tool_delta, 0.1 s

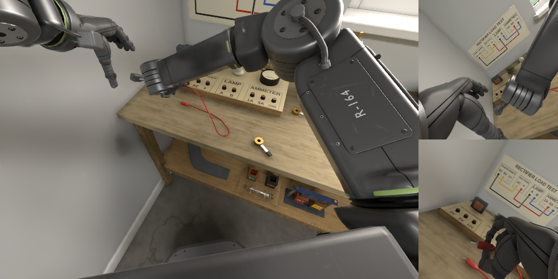R -112 383 497, -8 95 30, 34 -26 91, 2, tips 14 27 90, 19 47 91, 6 38 53, -9 36 47, -18 35 43. L -181 199 338, 4 97 24, -15 25 -96, 81, tips 13 10 103, 18 -89 104, 3 -90 105, -11 -90 102, -24 -88 86. Base. Camera 483, 0 81 59, 100 0 0

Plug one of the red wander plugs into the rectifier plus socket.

R495527483492481474498t503514493i500487492m500500500r500500500l500500499 L500500500 B500500500
